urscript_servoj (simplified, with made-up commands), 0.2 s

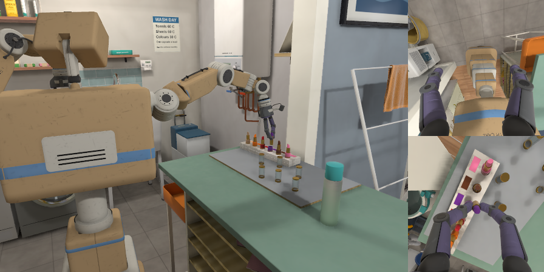R joints -35 120 -38 46 -47 55 -55, 135 -814 123, -22 -15 -97, -59 81 1, 10, tips 0 -13 145, 0 13 146. L joints 144 -12 -127 64 -74 66 -113, 405 70 284, 0 0 -100, 0 -100 0, 126, tips 0 75 146, 0 -74 147. Torso joints 480. Base. Camera -961 -63 501, 90 -34 -27, -36 -93 -2
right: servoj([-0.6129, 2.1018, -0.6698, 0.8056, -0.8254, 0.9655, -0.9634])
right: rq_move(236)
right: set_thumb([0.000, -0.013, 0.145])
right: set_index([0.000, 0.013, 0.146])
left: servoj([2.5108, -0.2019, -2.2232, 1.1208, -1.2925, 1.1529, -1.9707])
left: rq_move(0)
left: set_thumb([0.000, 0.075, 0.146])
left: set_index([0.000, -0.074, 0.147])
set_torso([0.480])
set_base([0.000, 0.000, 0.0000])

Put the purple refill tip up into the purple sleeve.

right: servoj([-0.7888, 2.0912, -0.5931, 0.6998, -0.7115, 1.0383, -0.9025])
right: rq_move(255)
right: set_thumb([0.000, 0.007, 0.135])
right: set_index([0.000, -0.018, 0.128])
left: servoj([2.5117, -0.2013, -2.2222, 1.1220, -1.2935, 1.1537, -1.9706])
set_base([0.000, 0.000, 0.0004])
